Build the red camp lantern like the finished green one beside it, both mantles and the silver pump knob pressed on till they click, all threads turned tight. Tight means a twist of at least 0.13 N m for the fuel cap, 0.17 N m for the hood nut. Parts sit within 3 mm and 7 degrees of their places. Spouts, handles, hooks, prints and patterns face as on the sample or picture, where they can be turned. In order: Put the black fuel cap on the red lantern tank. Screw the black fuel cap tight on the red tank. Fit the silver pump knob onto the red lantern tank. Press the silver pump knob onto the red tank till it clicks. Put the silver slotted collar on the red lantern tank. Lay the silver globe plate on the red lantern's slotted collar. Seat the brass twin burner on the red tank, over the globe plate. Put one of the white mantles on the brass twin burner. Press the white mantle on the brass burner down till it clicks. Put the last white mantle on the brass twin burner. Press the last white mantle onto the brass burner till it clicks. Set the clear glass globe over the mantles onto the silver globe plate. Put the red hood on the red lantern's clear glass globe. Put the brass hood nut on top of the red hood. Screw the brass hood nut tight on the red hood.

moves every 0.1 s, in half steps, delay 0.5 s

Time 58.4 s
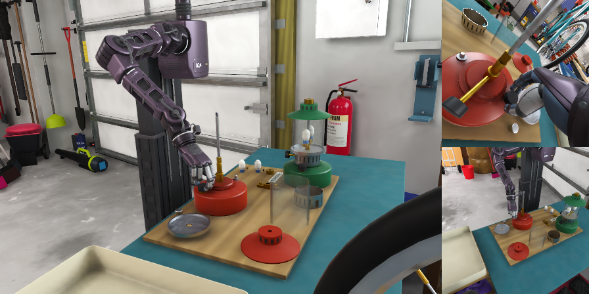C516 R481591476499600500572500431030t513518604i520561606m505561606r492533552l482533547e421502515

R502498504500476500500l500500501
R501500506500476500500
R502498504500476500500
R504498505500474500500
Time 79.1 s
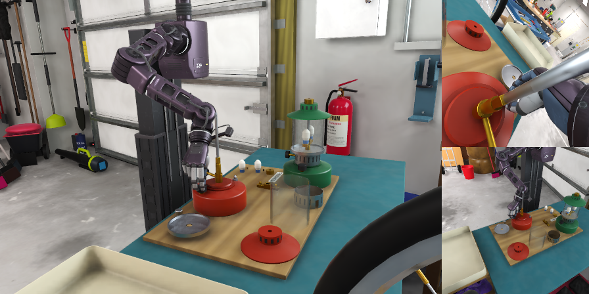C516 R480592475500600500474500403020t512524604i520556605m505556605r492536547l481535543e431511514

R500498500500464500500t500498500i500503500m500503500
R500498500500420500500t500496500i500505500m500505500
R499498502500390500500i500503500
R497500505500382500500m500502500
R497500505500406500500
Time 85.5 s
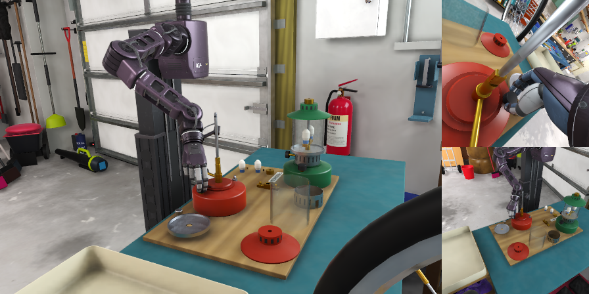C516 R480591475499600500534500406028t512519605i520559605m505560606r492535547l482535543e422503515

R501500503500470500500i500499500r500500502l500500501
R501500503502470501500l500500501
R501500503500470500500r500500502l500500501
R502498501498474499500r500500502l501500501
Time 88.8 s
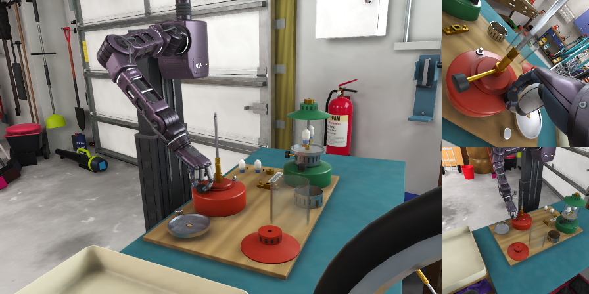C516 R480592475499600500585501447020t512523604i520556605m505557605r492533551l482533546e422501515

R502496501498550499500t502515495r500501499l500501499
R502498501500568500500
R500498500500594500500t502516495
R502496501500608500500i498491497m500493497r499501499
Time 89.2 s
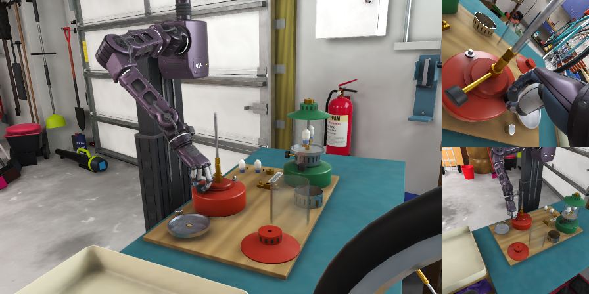C516 R480592475499600500568501427020t512523604i521556606m505557605r492534549l482534544e421502515

R502496501497606501500t502517495
R501496503499574502500e542526494
R499496502499536502500
R499496502
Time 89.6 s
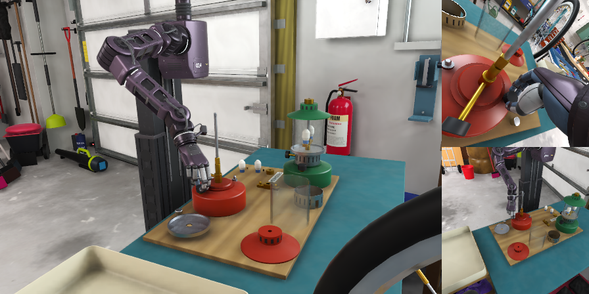C516 R480592475500600500536500407020t512523604i520555605m505556605r492535548l482535543e424505515

hold
hold
R499496502500498500500t501511497i499494498m500495498
R499496502500490500500t500503500i500499500m500499500
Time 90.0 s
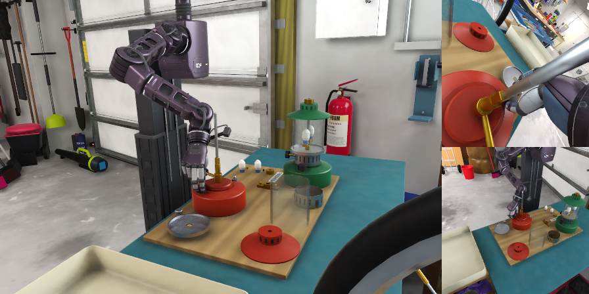C516 R480592475500600500475500403020t512523604i520556605m505556605r491536547l482535543e431510513

R499496502500452500500t500499500i500502500m500502500
R501498503500410500500t500497500i500504500m500504500
R499498504500386500500
R498498503500386500500i500502500m500501500
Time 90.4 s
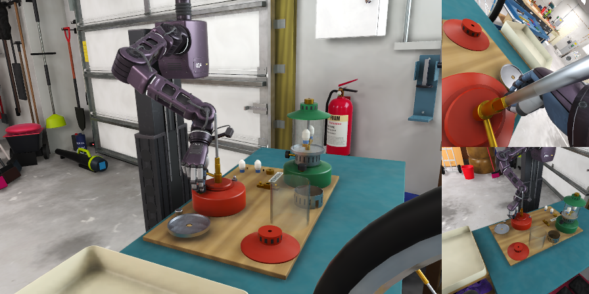C516 R480592475499600500474500403020t512523604i520556605m505556605r491536547l482535543e431510513

R498498503500416500500t500499500r500500501l500500501
R501500503500448500500t500499500m500500501r500500503l500498502
R502500504501466498500i500501500m500501500r500499503l501498505
R502500501501470498500r500498505l500499503
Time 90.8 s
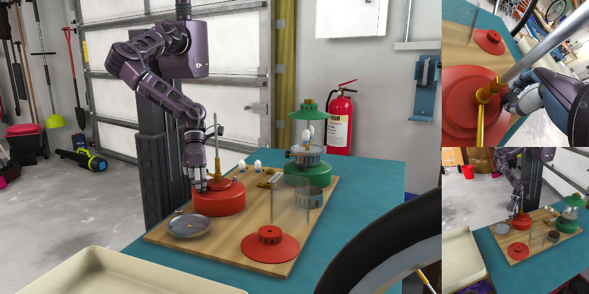C516 R480591475499600500535500406027t512520605i520559605m505560605r491536547l482535543e424505514

R499500502500470500500r500499503
R501500503502470501500r500501503l500500501
R501500503502472501500r500500502
R501498503500472500500l501500501
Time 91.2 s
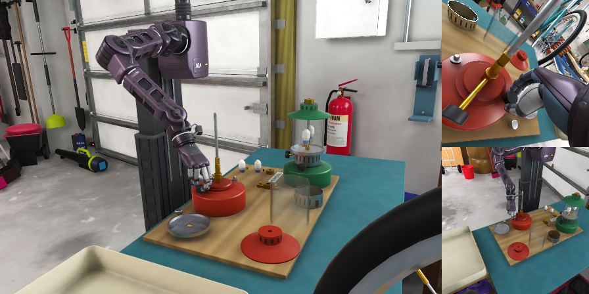C516 R480591475500600500567500426029t512519605i520560605m505560605r491535550l482533546e421502515

R501498503500474500500r500500501l501500501
R501498503497476501500r500500501l500500501
R502500504499476502500l500500501
R502500504500476500500l500500501
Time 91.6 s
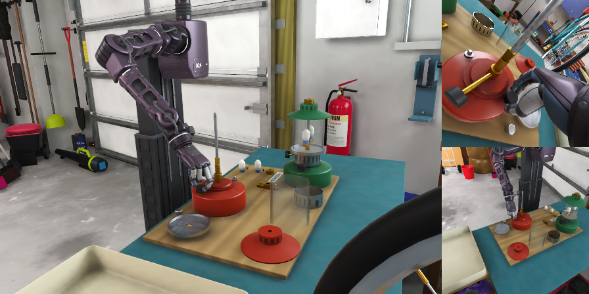C516 R480592475499600501580501441029t512519605i520560605m505560605r491534554l482533548e421501515

R502498504500476500500
R504498505500478500500
R502498504500478500500
R502498504500478500500
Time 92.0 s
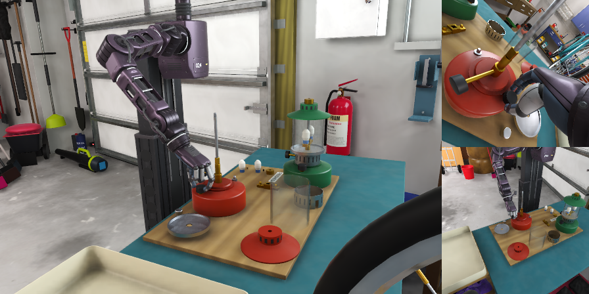C516 R479592474499600500589501455029t512519605i520560605m505560605r491534555l482533549e422502515

R502498504500478500500
R502498504500484500500
hold
R502498501500498500500
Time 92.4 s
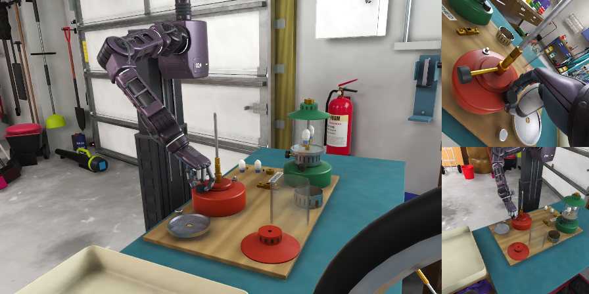C516 R480592475499600500595501468029t512519605i520560605m505560605r491534555l482533549e422503515

hold
hold
R501498503500502500500t500505500i500496500m500496500
R501498503500504500500
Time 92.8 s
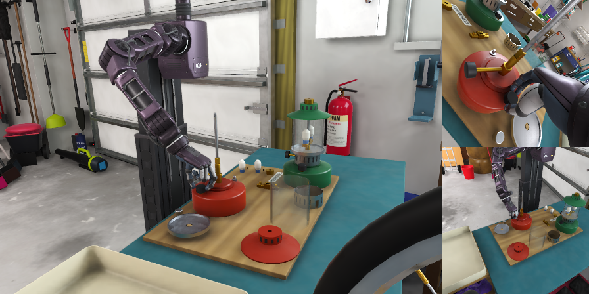C516 R480592475499600500598501478029t512519605i520560605m505560605r491534555l482533549e423505515

R501500503500512500500t500505500i500496500m500496500
R502500501500518500500t501500500i500496500m500501500
R502498501499522502500t501501500i500499500m501500500
R499498502499524502500t501508498i500498499m500497499
R501498503500524500500t502515496i499495498m500493498r500500497l501500498
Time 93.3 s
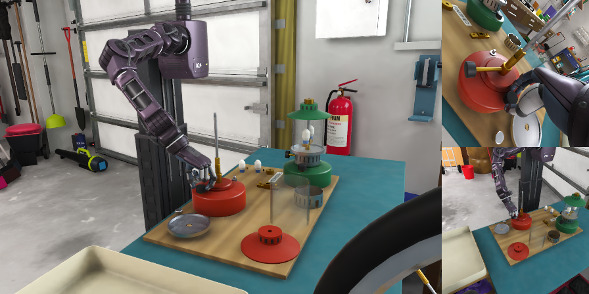C516 R480591475499600500597501478025t512521605i520559605m505559605r491534555l482533549e423504515

R501500503500524500500t501513496
R502498501500524500500i499493499
R501498503500522500500r500500498l500500498
R502498504500522500500t501512497r500500498
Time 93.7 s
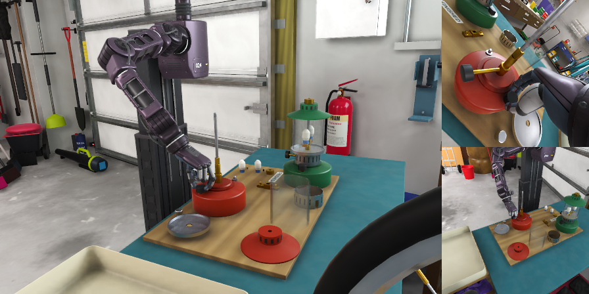C516 R480592475499600500593501464023t512522605i520557605m506558605r491534555l482533549e422503515

R502498504500524500500t501513497r500500498l500500498
R502500504500530500500i498493498m500494498r500500498l501501498
R501500503500540500500t502514496r500500498
R501498503498548499500m500493498r500501498l500501498
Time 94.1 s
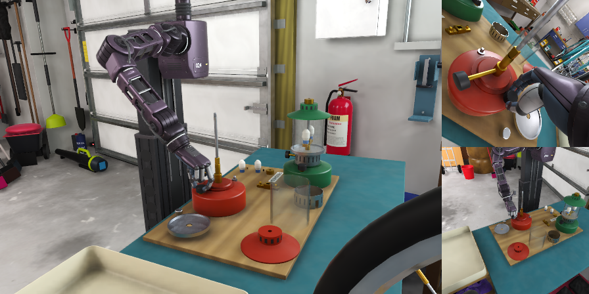C516 R479592475499600500586501449021t512524604i520557605m505557605r491534552l482533547e422501515

R502498501497550501500i499492498r500501498
R502498501498550499500t502514496
R500498500500570500500t502515496r500501499
R500498500500596500500r500501499
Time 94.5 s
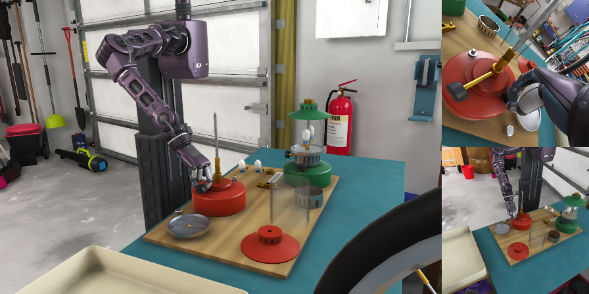C516 R480592475499600501574501433020t512524604i520556605m505557605r492534550l482534545e421501515

R500498500500608500500t502516495
R500498500499604502500m499493497
R500498500499572502500t505517495
R501498503499532502500t507517495m499491497
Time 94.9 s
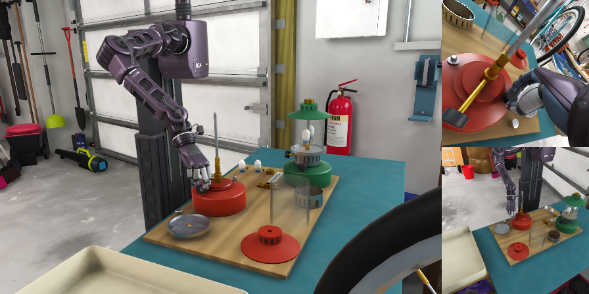C516 R480592475500600500549500413020t512523604i520556605m506556605r492535548l482535543e422503515

hold
Rt509517495
hold
hold
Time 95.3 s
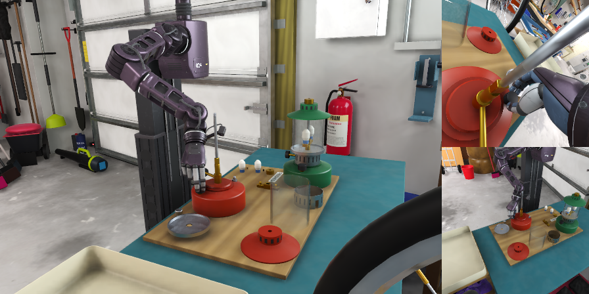C516 R480592475500600500477500403020t508524604i520555605m505557605r492536547l482535543e430511514

hold
Rt510517494i498493497m500491496
hold
Rt509517495i498493498
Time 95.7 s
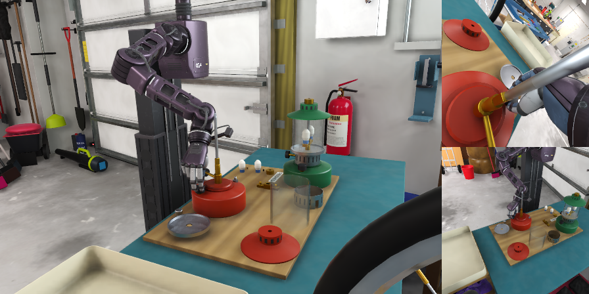C516 R480592475499600500474500403020t509524604i520555605m505557605r492536547l482535543e431511514

Rt504508499i499496500m500496499
R501498503499498497500t499500500i500500501m500500501
R501498503499468497500t499498500i500502500m500503500
R501500503500426500500t500496500i500504500m500504500
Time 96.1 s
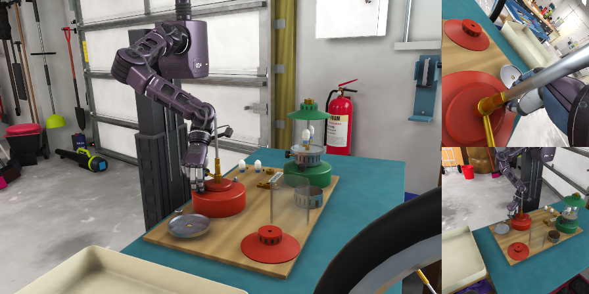C516 R480592475499600500475500403020t510524604i520555605m505557605r492536547l482535543e431511514

R499500502500394500500
R499500502500384500500m500501500
R499498502500404500500r500500501l500500501
R499500502500438500500t502499500
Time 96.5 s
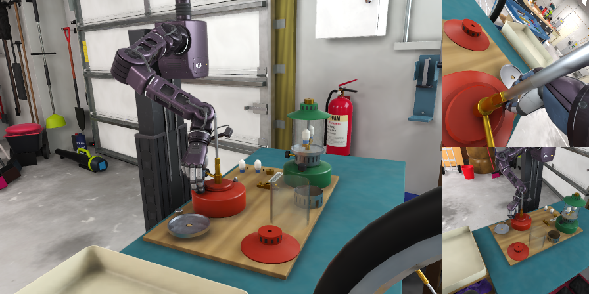C516 R480592475500600500477500403022t509522604i520556606m506558606r492536547l482535543e429510514

R502500501500464500500r500498505l500499504
R502500501500472500500t502500500r500499503l500499503
R499498502500474500500i500501500
R499500502500474500500t501500500r500500502l501499503
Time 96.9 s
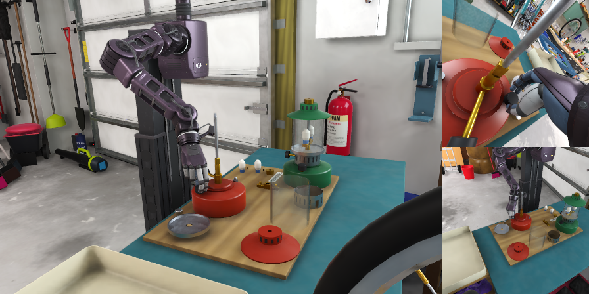C516 R480592474500600500552500414029t509519604i520560606m506561605r492536547l482535543e421503515

R499500502500474500500
R501500503500474500500
R501498503500474500500r500500502l500500501
R502498504498482499500l500500501
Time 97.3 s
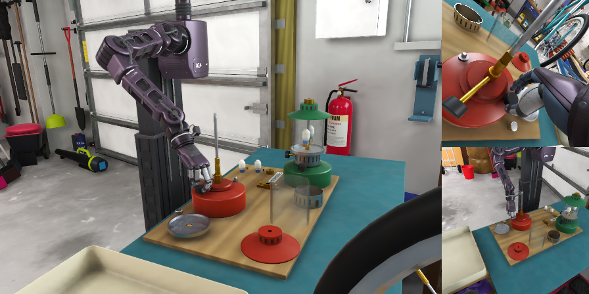C516 R480592474500600500569500427029t511518604i520560606m506561605r492534551l482534546e421502515

Rr500500502
hold
hold
hold
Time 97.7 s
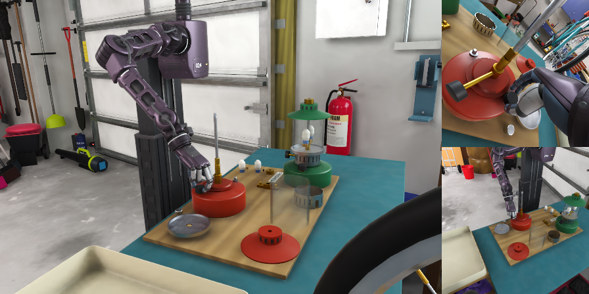C516 R479592474500600500580500441030t512518604i520561606m506561605r492534553l482533549e421502515

hold
hold
R501500506
hold
hold
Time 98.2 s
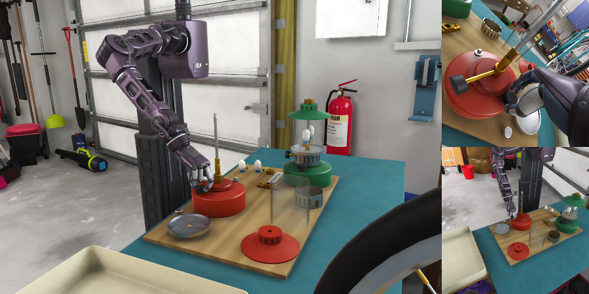C516 R479592474500600500584499445030t512518604i520561606m506561605r492534555l482533550e421502515

hold
R498500503
R495500504
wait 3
Rt501505500i500494500m500495500
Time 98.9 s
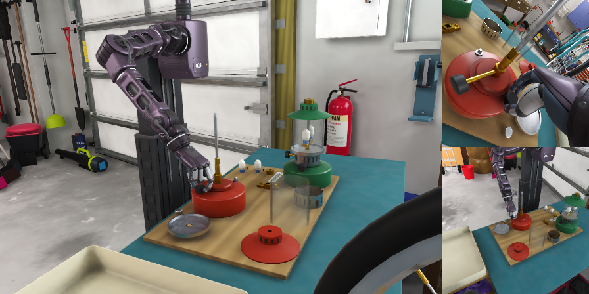C516 R479592474500600500584500445030t512518604i520561606m506561605r492534555l482533550e421502515

hold
Rt500505500i500494500m500495500
Rt500504500i500499499m500499500
Rt501509498i499493498m499496498r500500499
Rt502519494i498488496m499491496r500500497l500500498
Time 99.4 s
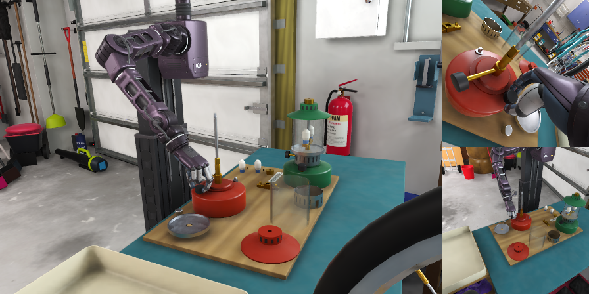C516 R479592474500600500584500445025t512520604i520558606m506559605r492534555l482533550e421501515

Rt503526489i498484495m499487494l501500498
R502498504500502500500t503525490m500488495
R502498504500506500500i498484495r500500498l501500498
R501498506502514501500m500488496r500500498
R501498506500522500500r500500498l500500498
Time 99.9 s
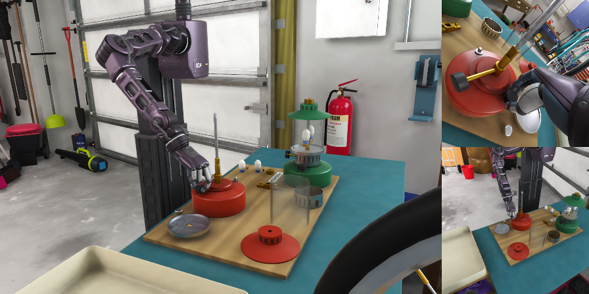C516 R479592474500600500584500445020t513524604i520557605m505556605r492534553l482533549e421501515

R501500506500530500500
R502498504500532500500t504521492i497487496m499489496r500500498l500500498
R501498503500534500500t505518494i497488497m500490497r500500498
R501498503500534500500i497489497m500491497r500500498l500501498
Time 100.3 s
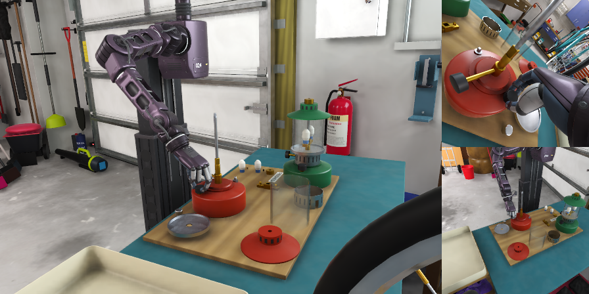C516 R479592474500600501580500440019t512524604i521556605m505556605r492534551l483533547e421502515

R499498502500534500500t508520493i497488496m500490496r499501498
R499498502500536500500t509523492i497487496m499488495
R499498502500536500500t510526490i497486495m499487494l500501499
R502498501500534500500t511526490r500501499
